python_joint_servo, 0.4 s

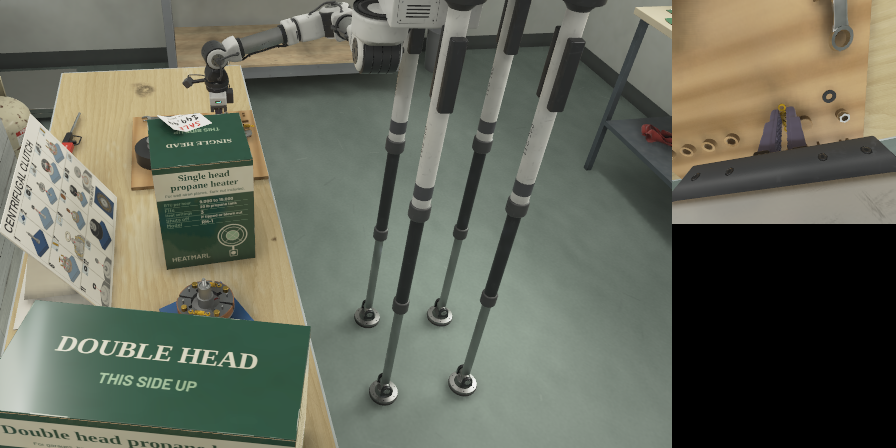R joints 88 80 -104 101 -103 79 12, 635 -293 35, 0 0 -100, 6 -100 0, 9. Torso joints 677. Base. Camera 556 1378 1035, -14 -76 -64, -99 13 6
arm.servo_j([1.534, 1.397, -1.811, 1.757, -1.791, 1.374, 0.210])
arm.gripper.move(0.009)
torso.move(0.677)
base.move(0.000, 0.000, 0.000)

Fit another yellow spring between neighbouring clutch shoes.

arm.servo_j([1.547, 1.490, -1.697, 1.848, -1.687, 1.474, 0.195])
arm.gripper.move(0.000)
